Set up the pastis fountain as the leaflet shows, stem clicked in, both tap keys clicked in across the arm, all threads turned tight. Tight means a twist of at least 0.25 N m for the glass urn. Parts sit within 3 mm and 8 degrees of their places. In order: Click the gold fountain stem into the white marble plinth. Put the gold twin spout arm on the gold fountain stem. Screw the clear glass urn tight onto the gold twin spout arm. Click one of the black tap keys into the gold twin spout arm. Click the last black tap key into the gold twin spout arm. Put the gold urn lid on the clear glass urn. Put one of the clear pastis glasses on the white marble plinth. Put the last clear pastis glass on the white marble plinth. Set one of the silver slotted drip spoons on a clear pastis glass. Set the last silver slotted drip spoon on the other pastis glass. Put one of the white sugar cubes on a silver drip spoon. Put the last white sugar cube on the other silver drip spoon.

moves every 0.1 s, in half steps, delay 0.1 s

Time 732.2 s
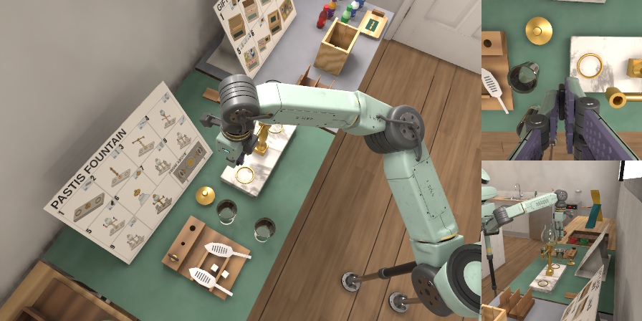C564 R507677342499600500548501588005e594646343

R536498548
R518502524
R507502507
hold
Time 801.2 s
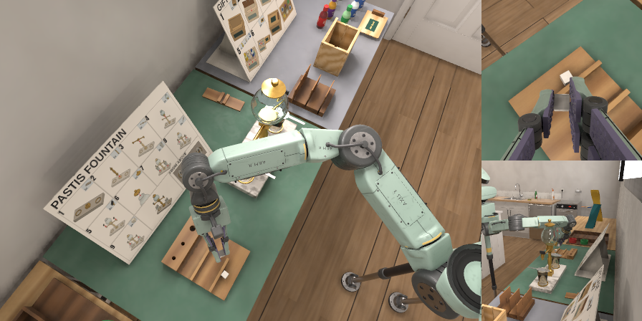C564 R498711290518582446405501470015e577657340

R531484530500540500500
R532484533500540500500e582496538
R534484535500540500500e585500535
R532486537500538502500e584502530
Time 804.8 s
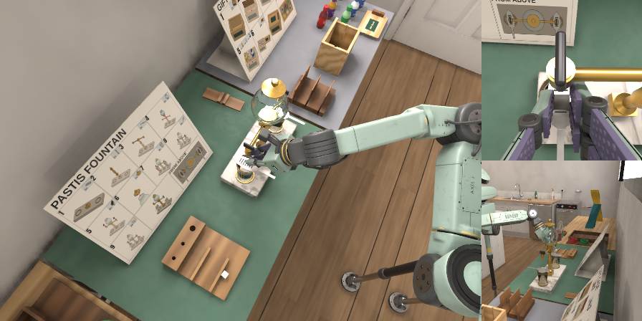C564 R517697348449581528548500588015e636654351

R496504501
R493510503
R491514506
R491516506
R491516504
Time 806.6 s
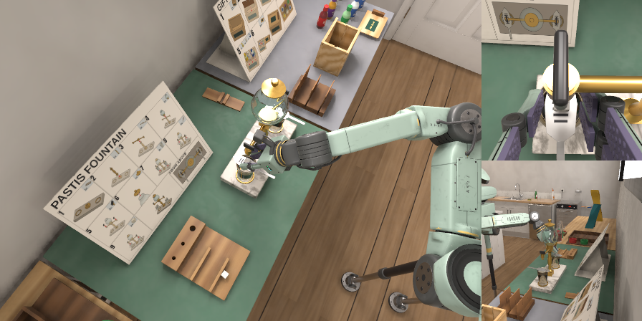C564 R515702349449581528548500588036e634656352

R535476478
R549470456
R551472436500502500497
R539484414500504500497e507492495
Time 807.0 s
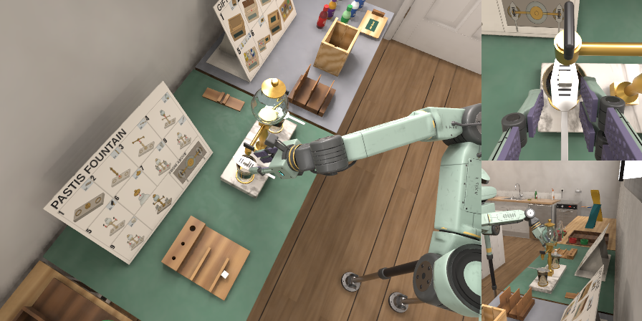C564 R524696341448581528548500588035e642653350

R522498396500504500500e472504507
R501514388500506500500e437494508
R489522390500506498500e404498510
R478528392500508498500e382502508
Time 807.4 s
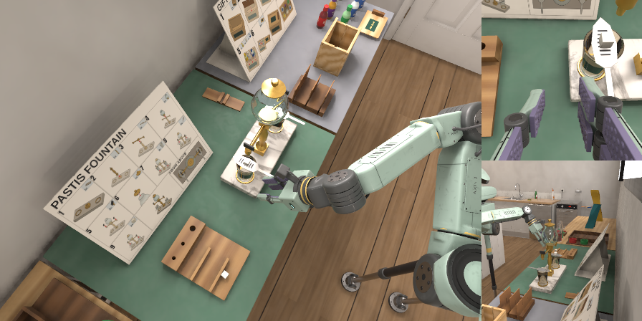C564 R525698319450581531552499586033e631652351

R469534394500508500500e363516504
R463540397500508500500e356506489
R460542401500508500500e359494473
R459542405500508500500
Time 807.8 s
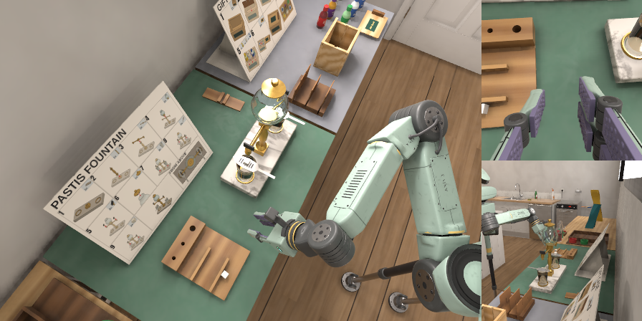C564 R518706298452580534557499582033e602653349

R459544405498506500500
R457546404498506500500
R461544407498506500500
R468534425
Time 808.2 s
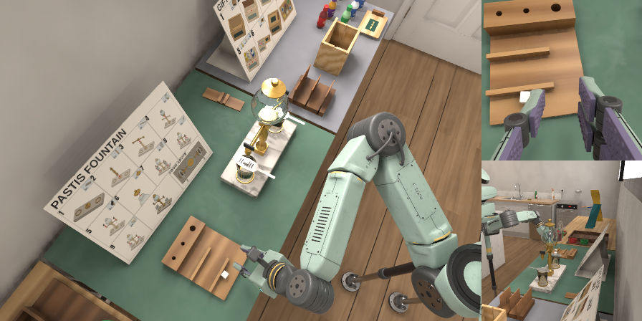C564 R509715278454581536561499579033e575652337

R478524447500502502500
R489512473
hold
hold
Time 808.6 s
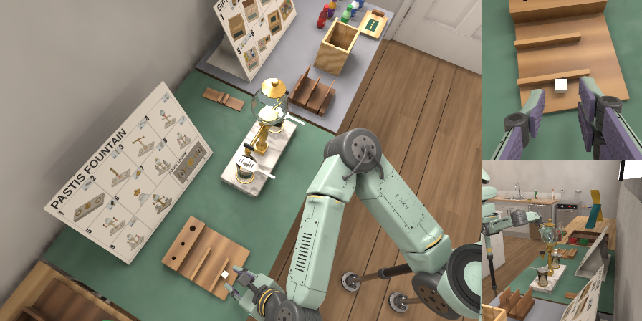C564 R506718271454580537562500578033e567653331

hold
hold
R491516506
R483532513498498500500
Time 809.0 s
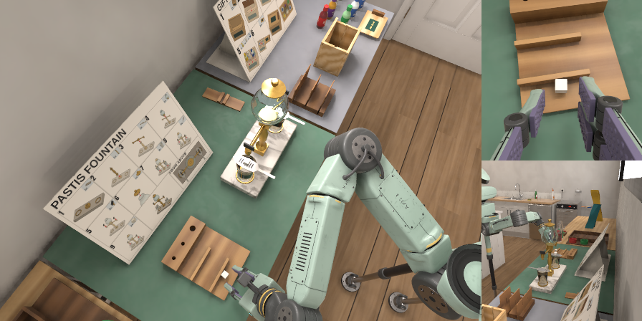C564 R506719271453580537562500579033e567654331

R479540516
R479536516
R483530513500498500500
R488522510
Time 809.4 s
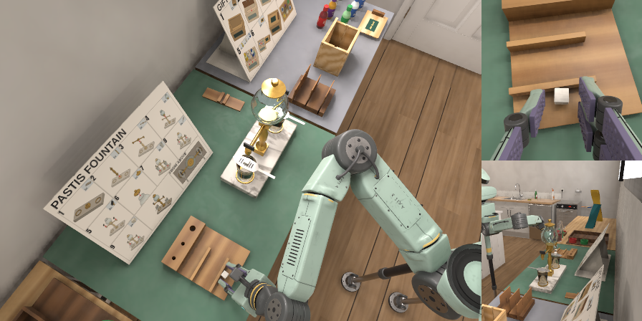C564 R501727274453581536561500579033e567658333

R493510505
R498504502
hold
R502500500500500500467
hold
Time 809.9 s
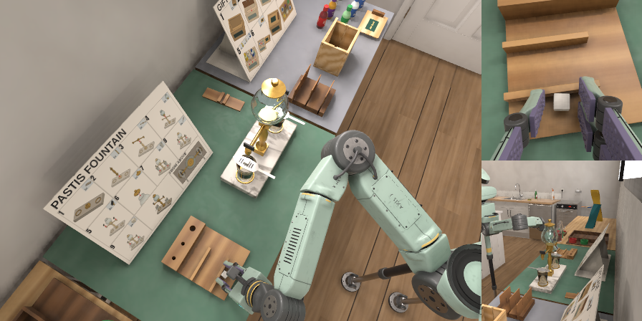C564 R501728275453581536561500579033e567659333

hold
hold
hold
hold
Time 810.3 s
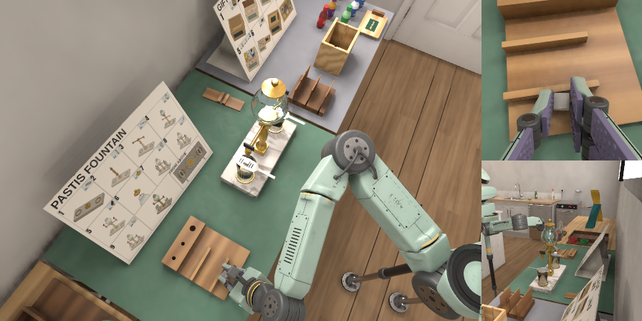C564 R501728275453581536561500579016e567659333

hold
hold
R498498500
R498484500
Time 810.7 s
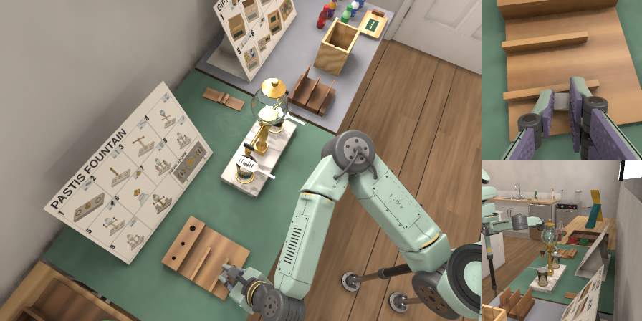C564 R501728275453581536561500579015e567659333

R500468500
R502458500
R500460500
R500474500
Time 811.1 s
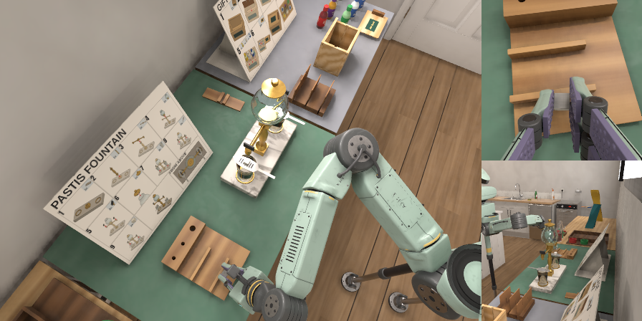C564 R501722275453581535561500579015e569655333

hold
hold
hold
R514492521500500498500
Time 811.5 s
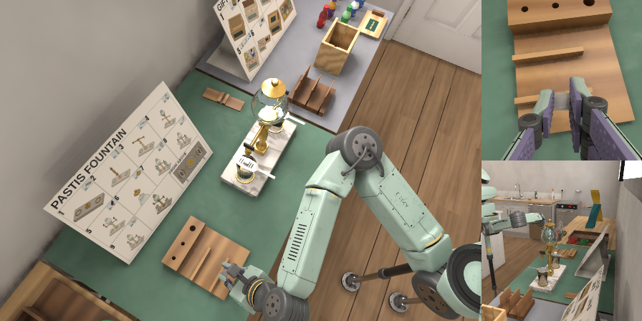C564 R501719275453581536561500579015e569655333

R532484545501500496500
R552476567500498492500
R562472581498498487500
R565470588497498485500
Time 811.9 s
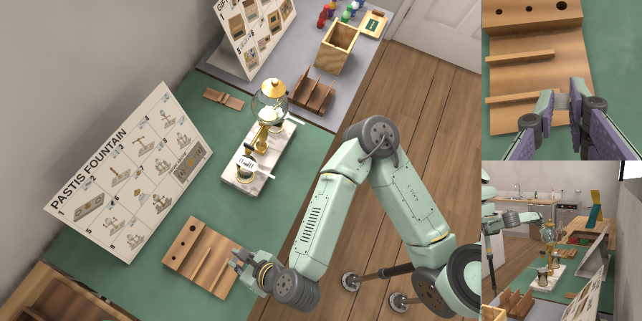C564 R510715288457583535560498580015e584653342

R566470590497498485500
R566470592494496487500
R564470592492494490500
R562472593491492494500
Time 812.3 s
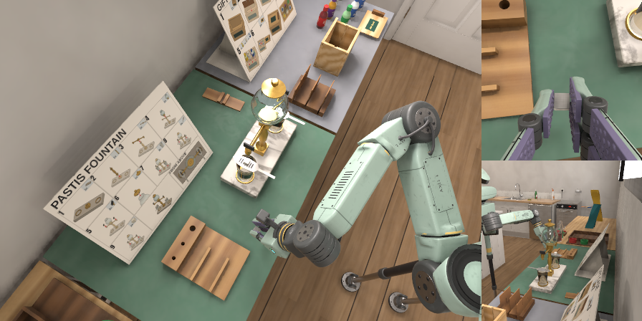C564 R524708307463588530557496582015e611654352

R561474595492490498500
R559474597495492503500
R556476600498492508500
R552478602502494509500
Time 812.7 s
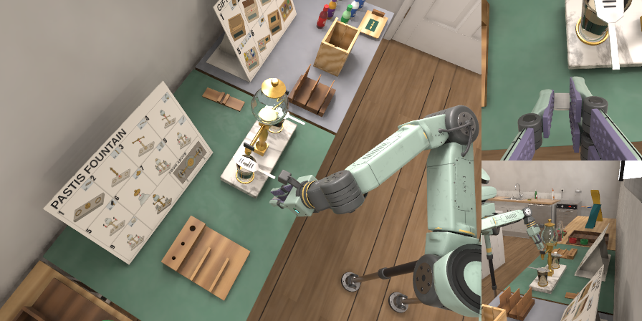C564 R536703327460589523551501586015e640664353

R547480605504496511500
R537484607506498509500
R530486612506498509500
R521490614507498507500
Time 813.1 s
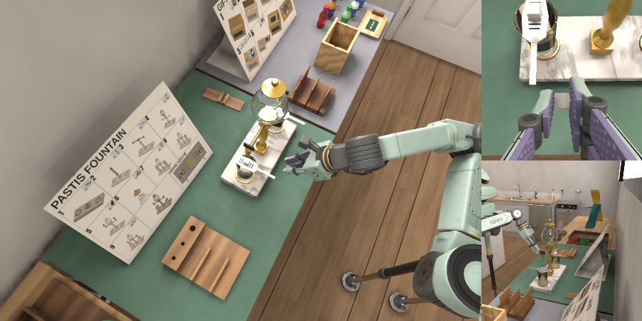C564 R545699349453585525549502587015e659674349

R514492617507500507500
R504494615505500505500
R496494615505500505500
R486496615
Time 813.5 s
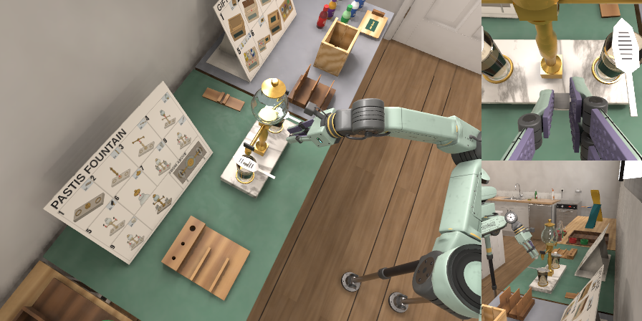C564 R546698373449582527548501588015e662679348

R481498610
R479500590
R481500566
R490500533
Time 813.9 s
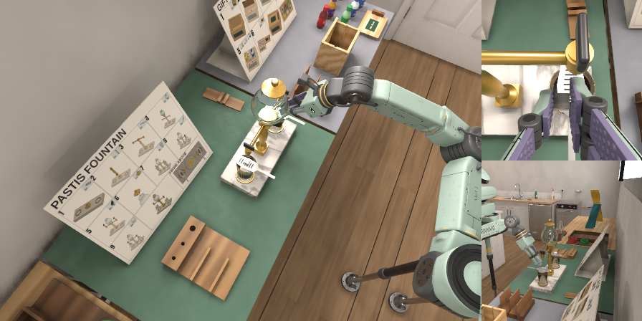C564 R543698393449582527548501588015e655680351

hold
R498498500502500500500
hold
R498502500
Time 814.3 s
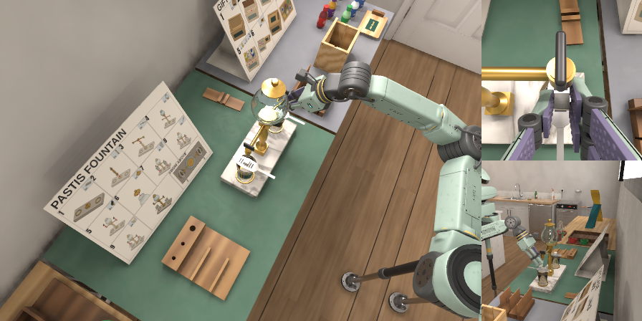C564 R542697394449581528548500588015e655679352

R496506501
R491510502
R489514502500498502500
R489516504
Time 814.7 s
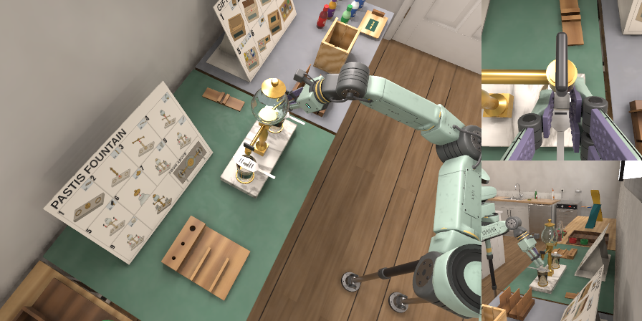C564 R541699395448581528548500588015e654680352

R493516505
R493514503
hold
hold
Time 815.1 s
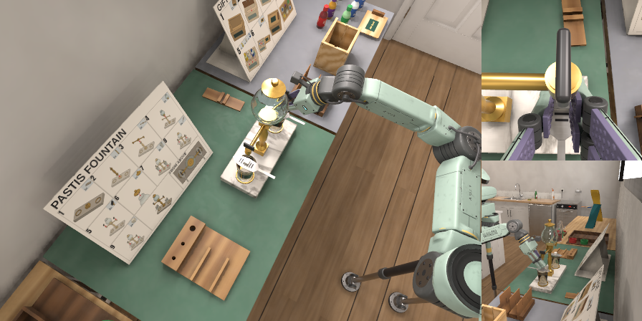C564 R540702395448581528547500588015e653682352

hold
hold
R500500500502500500521
hold
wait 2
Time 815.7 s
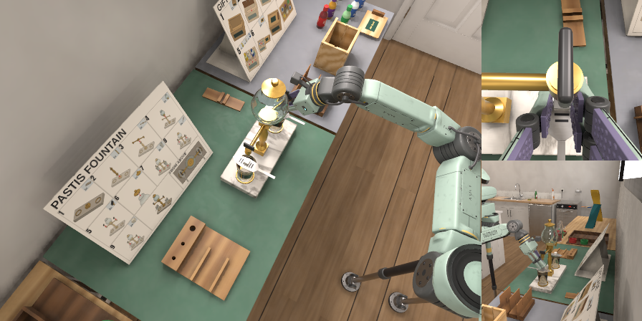C564 R540702395448580528547500588024e653682352

hold
hold
R502498498
R516490493
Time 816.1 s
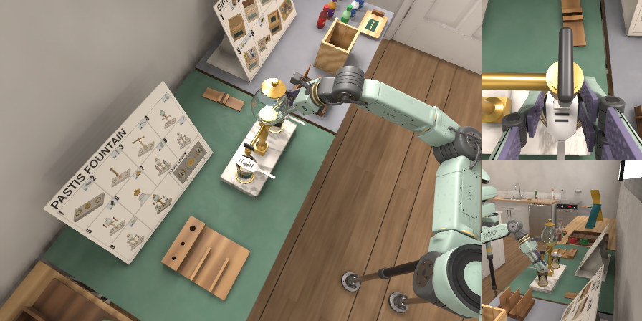C564 R540702395448580528547500588036e653682352

R532480484e524500492
R547470476
R557462470498500500524
R563450467
